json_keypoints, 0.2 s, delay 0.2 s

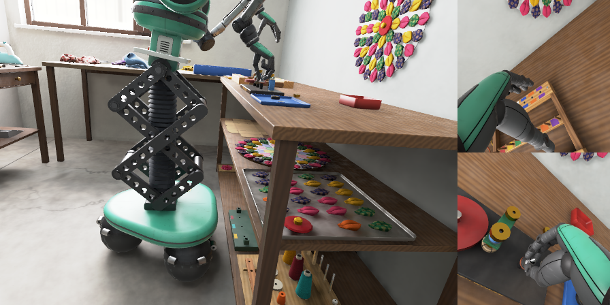R 375 -5 868, 1 0 -100, 100 0 1, 6, tips 15 36 123, 23 56 125, 7 58 124, -10 40 59, -21 40 54. L 468 392 1051, 0 0 -100, -100 0 0, 96, tips 15 12 123, 21 -106 124, 4 -106 125, -13 -107 122, -28 -104 102. Base. Camera 119 -1169 916, 12 94 -31, 99 -10 9
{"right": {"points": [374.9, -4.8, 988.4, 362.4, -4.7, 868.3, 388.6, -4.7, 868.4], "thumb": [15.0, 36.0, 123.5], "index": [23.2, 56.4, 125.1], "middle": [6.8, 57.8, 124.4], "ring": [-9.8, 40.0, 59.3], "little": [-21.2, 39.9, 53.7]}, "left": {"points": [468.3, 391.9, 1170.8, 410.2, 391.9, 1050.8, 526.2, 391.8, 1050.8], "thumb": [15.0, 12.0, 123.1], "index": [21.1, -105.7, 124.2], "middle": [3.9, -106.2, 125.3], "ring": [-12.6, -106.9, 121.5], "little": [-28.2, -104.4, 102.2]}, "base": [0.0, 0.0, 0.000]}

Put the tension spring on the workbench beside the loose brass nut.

{"right": {"points": [377.5, -5.0, 1021.9, 368.1, -4.8, 901.8, 388.1, -4.9, 902.0], "thumb": [15.9, 44.1, 120.6], "index": [22.8, 53.1, 123.6], "middle": [6.4, 53.2, 122.5], "ring": [-9.8, 41.0, 57.3], "little": [-21.2, 40.9, 51.7]}, "left": {"points": [468.2, 391.9, 1170.9, 410.1, 391.9, 1050.9, 526.1, 391.8, 1050.8]}, "base": [0.1, 0.0, 0.000]}
